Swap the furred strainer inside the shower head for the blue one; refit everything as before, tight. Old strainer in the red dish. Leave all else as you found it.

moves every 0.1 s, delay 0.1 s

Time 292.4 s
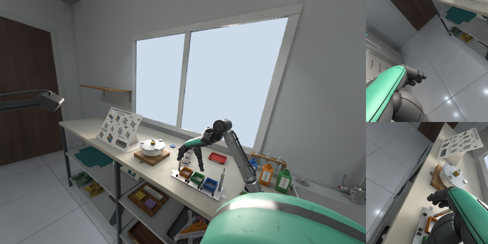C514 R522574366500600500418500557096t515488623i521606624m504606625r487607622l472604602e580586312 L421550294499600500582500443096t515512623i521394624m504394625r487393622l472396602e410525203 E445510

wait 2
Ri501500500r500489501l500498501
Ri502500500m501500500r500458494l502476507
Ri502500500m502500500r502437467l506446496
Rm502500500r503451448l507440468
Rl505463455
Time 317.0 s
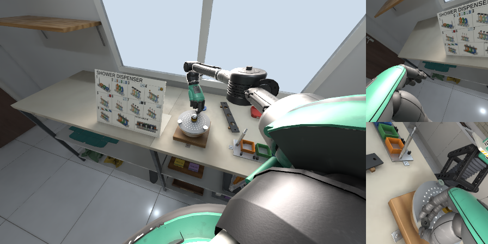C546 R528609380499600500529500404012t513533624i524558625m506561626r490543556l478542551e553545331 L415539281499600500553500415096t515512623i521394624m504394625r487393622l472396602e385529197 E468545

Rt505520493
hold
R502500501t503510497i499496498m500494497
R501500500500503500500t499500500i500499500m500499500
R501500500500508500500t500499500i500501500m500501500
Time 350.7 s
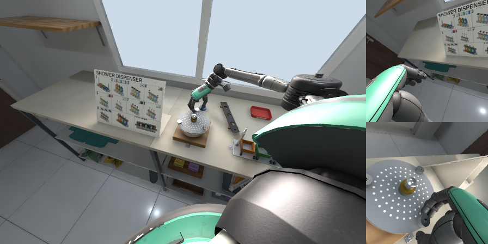C546 R528608380501600500401501484032t515523624i524571625m507570625r490539564l478540558e591544319 L415539280499600500553500415096t515512623i521394624m504394625r487393622l472396602e384529197 E468545

R499499498501551502500r500501502l501500501
R499499499501545501500
R498500499500540501500
R498500499500538501500
R498499499500538501500
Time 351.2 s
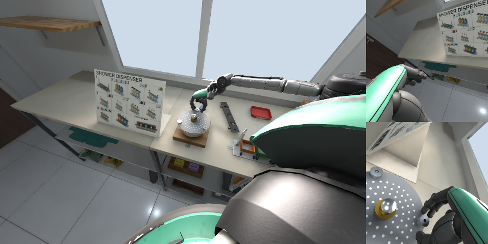C546 R527608379500600500420501560032t515523624i524570626m507570625r490540566l479539560e605538309 L415539280499600500553500415096t515512623i521394624m504394625r487393622l472396602e384529197 E468545

R499499499500540500500
R499499500500542500500
R498500501501547500500e488505512
R499500502501553500500
R499499503501557500500
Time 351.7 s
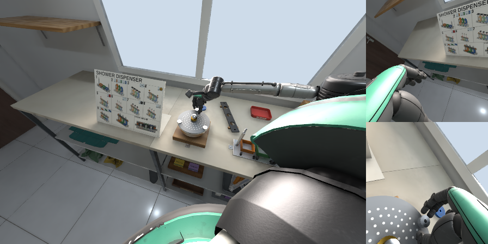C546 R527608379499600500492500600032t515523624i524570626m507570625r490540566l479539560e601539312 L415539280499600500553500415096t515512623i521394624m504394625r487393622l472396602e384529197 E468545

R500500502500558500500
R500500501500558499500
R500499501500558499500e454516525
R500499501499558499500
R500499501499557499500
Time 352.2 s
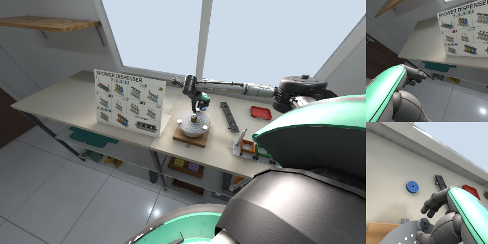C546 R527608380499600501573500568032t515523624i524570626m507570625r490540566l479539560e587546322 L415539280499600500553500415096t515512623i521394624m504394625r487393622l472396602e384529197 E468545

R500500499499542499500
R500500498499520499500
hold
hold
R500500500500500500500
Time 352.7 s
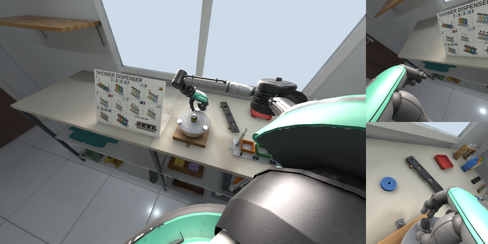C546 R527608380500600500596500528032t515523624i524570626m507570625r490540566l479539560e573550326 L415539280499600500553500415096t515512623i521394624m504394625r487393622l472396602e384529197 E468545

R500500500t500503500i500495500m500497500
Rt500504500i500494500m500495500
Rt500504500i500494499
Rt500504500i500494499m500495500
Rt500503500i500495500m500495500
